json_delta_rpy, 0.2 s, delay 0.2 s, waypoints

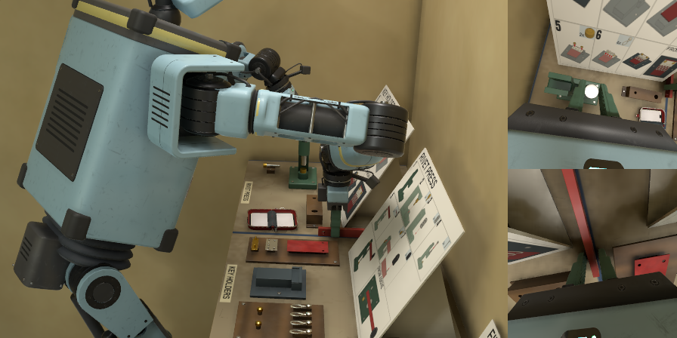R 438 -189 19, 1 0 -100, -59 -80 -1, 24. L 576 124 171, 45 -34 -83, -60 -80 1, 25. Base. Camera -608 -1431 781, 51 78 -35, 84 -54 1

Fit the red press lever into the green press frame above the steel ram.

{"right": {"position": {"x": 0.0, "y": 0.1, "z": 1.0}, "rotation": {"roll": -0.1, "pitch": 0.2, "yaw": -0.5}, "grip": 0.00}, "left": {"position": {"x": 0.2, "y": 1.2, "z": 0.2}, "rotation": {"roll": 0.3, "pitch": -0.8, "yaw": -0.1}, "grip": 0.28}, "base": {"forward": 0.5, "left": 0.1, "turn_left": 0.0}}
